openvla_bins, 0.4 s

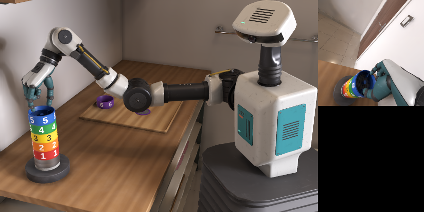R -384 -4 1130, -4 90 42, -60 32 -73, 28, tips 16 17 124, 15 77 126, 6 44 74, -10 41 66, -22 39 60. Base. Camera 1543, 4 -91 -42

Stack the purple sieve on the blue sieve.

134 107 148 124 222 172 182 128 110 127 128 146 127 128 128 128 128 128 128 128 128 128 128 128 128
